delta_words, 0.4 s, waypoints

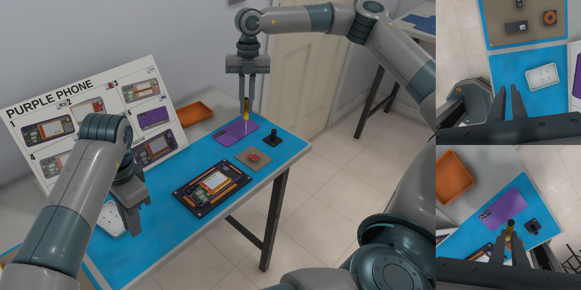R 91 589 845, 1 97 -26, 100 -3 -5, 14. L -184 605 421, 0 100 0, -69 0 72, 13. Base. Camera 1545, 0 66 75, 100 0 0

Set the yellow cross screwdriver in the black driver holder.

R right 36 up 33 near 11 tipaway 26 cw 7 tipright 2 close 14 L right 0 B500500500
